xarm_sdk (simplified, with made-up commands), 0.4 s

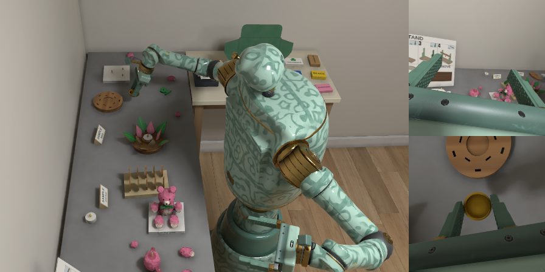R 340 -655 82, 42 -7 -90, -16 -99 0, 45. L 329 424 411, 80 -59 -8, -59 -80 5, 110. Base. Camera 723 939 1363, -31 -65 -69, -93 37 7
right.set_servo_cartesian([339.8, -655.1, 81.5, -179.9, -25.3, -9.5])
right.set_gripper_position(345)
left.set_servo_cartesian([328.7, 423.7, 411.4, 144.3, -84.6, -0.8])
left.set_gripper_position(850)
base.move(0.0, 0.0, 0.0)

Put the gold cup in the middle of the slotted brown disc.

right.set_servo_cartesian([434.3, -687.8, 67.0, -180.0, -22.8, -9.9])
right.set_gripper_position(268)
left.set_servo_cartesian([328.8, 423.9, 411.3, 144.2, -84.6, -0.6])
base.move(0.1, 0.0, 0.0)
